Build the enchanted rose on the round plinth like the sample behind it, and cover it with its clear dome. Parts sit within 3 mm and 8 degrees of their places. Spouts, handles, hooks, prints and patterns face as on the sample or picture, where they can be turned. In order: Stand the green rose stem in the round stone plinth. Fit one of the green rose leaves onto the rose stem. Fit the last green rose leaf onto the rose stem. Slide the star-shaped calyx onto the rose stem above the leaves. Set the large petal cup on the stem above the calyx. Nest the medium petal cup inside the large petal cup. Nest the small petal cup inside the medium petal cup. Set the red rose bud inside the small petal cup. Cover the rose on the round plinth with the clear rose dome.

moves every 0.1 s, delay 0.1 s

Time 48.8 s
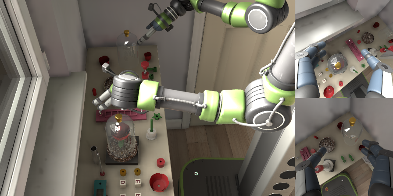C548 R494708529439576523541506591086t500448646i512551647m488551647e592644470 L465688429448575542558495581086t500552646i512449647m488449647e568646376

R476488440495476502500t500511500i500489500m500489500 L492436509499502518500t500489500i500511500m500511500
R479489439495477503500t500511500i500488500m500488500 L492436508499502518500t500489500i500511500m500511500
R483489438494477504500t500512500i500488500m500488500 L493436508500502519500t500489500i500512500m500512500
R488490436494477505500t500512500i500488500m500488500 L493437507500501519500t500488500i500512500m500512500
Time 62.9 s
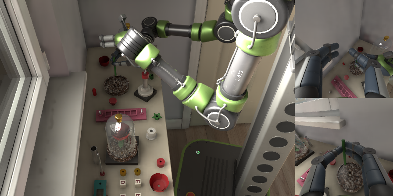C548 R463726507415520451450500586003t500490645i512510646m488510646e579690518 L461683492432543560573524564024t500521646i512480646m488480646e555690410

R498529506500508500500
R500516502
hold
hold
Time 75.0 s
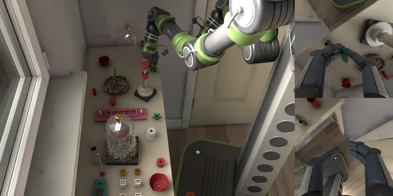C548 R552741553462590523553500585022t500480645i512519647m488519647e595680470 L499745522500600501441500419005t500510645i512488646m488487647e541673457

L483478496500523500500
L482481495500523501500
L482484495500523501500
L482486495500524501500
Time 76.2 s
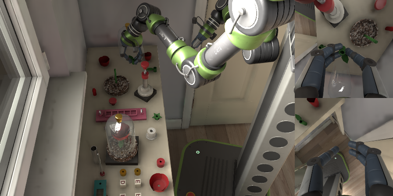C548 R552741553462590523553500585022t500480645i512519647m488519647e595680470 L480731517500600500401500490005t500511645i512488647m488488647e541680445

L482494491501523500500
L482495491500524501500
L481495490500523501500
L481495491500523500500
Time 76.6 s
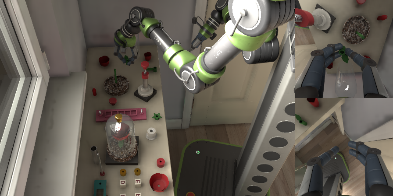C548 R552741553462590523553500585022t500480645i512519647m488519647e595680470 L474730515500600500402500517005t500511645i512488647m488488647e540681440

L481495490501522500500
L482496491501520500500
L486498492501515500500
L490499494500510500500
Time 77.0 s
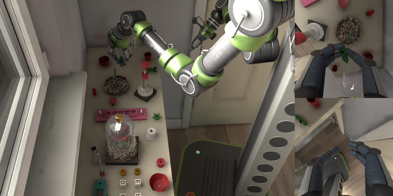C548 R552741553462590523553500585022t500480645i512519647m488519647e595680470 L467728512500600501409500541005t500511645i512488646m488488647e538682437

hold
hold
L501500499500501500500
hold
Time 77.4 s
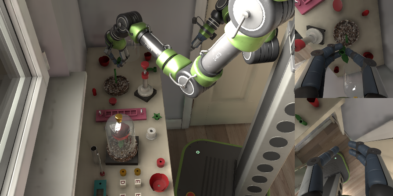C548 R552741553462590523553500585022t500480645i512519647m488519647e595680470 L465728511500600500412500547005t500511645i512488646m488488647e536682437

hold
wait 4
L496498497500499499500
L491498495499499498500
L487500494499498498500
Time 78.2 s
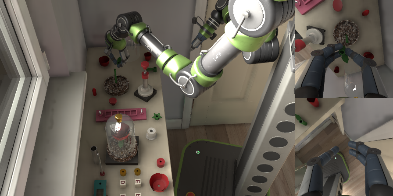C548 R552741553462590523553500585022t500480645i512519647m488519647e595680470 L465728510501600500412500547005t500511645i512488647m488488647e536682437

L488503494499498498500
L492505495
L497506497
L499505499
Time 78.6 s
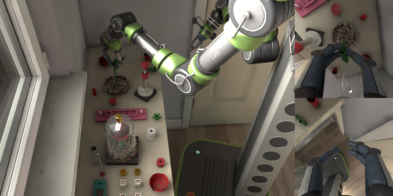C548 R552741553462590523553500585022t500480645i512519647m488519647e595680470 L461729509503600499411503545005t500511645i512488646m488488647e533681438

L500507499
L500510499
L501515499
L501521499
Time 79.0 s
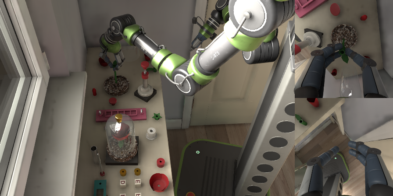C548 R552741553462590523553500585022t500480645i512519647m488519647e595680470 L461732509503600499411503545005t500511645i512488646m488488647e533681438

L501526500
L501528500
L501528500
L501528500
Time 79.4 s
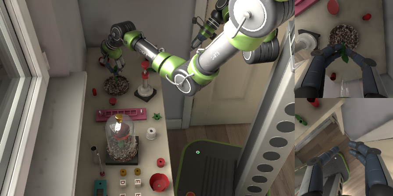C548 R552741553462590523553500585022t500480645i512519647m488519647e595680470 L461740509504600499411504545005t500511645i512488646m488488647e533681438

L501526500
L500520500
L500513499
L500507499
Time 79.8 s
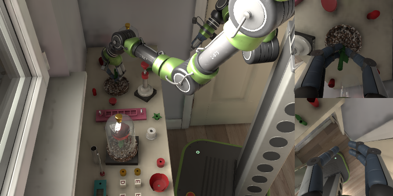C548 R552741553462590523553500585022t500480645i512519647m488519647e595680470 L461749509504600499411504545005t500511645i512488646m488488647e533680438

L501505499
hold
hold
hold
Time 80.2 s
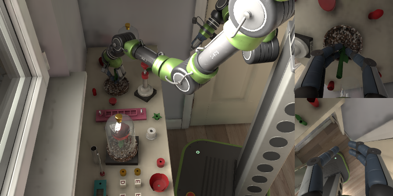C548 R552741553462590523553500585022t500480645i512519647m488519647e595680470 L461751509503600499411503545005t500511645i512489646m488488647e532680439

Lt500497499i500503498m500504498
Lt500499500i500501500m500500501
Lt500501500i500498500m500498500
Lt500503500i500497500m500497500
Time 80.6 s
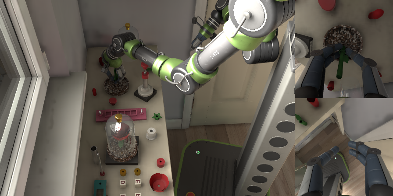C548 R552741553462590523553500585022t500480645i512519647m488519647e595680470 L461751509503600499411503545007t500512646i512488647m488487647e532680439

Lt500504500i500496500m500496500
Lt500506500i500495500m500495500
Lm500497500
Li500498500
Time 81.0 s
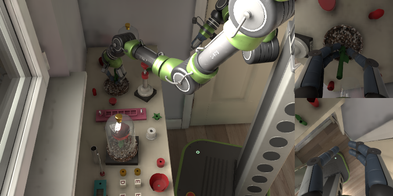C548 R552741553462590523553500585022t500480645i512519647m488519647e595680470 L461752509503600499411503545016t500517646i512483647m488483647e532680439

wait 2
L501496499
L501490499
L501480499
L500469500
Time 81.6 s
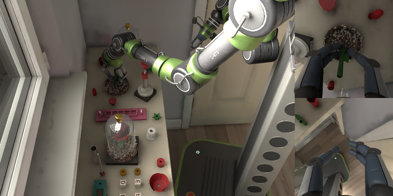C548 R552741553462590523553500585022t500480645i512519647m488519647e595680470 L461751509503600499411503545019t500518646i512482647m488482647e533680438

L500461500
L500457500
L508461503500502500500t500503500i500498500m500498500
L520469510500504500500
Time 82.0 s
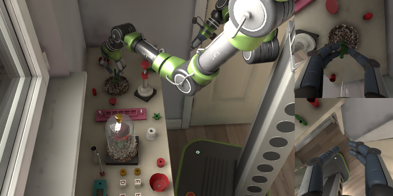C548 R552741553462590523553500585022t500480645i512519647m488519647e595680470 L461739509503600500411503545019t500519646i512482647m488482647e533681438

L534483519500507500500t500502500
L547498527500510501500
L554511531500513501500
L558517533501515501500
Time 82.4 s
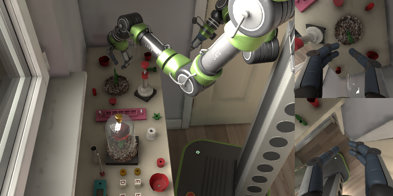C548 R552741553462590523553500585022t500480645i512519647m488519647e595680470 L470732514503600499414503551023t500521646i512481647m488480647e537682438

L558521533501516501500
L558523533501516501500
L555524532501514501500
L551524529501512500500
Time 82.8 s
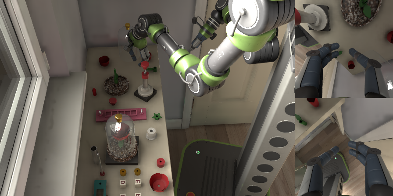C548 R552741553462590523553500585022t500480645i512519647m488519647e595680470 L489738525501600499425501566024t500521646i512480647m488480647e544683439

L541522523501509500500
L528519515501507500500
L516513508
L507507503
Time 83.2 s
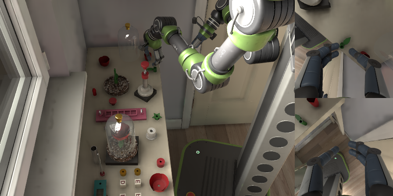C548 R552741553462590523553500585022t500480645i512519647m488519647e595680470 L504746534500600500433500575024t500521646i512480647m488480647e548683441

hold
hold
hold
hold
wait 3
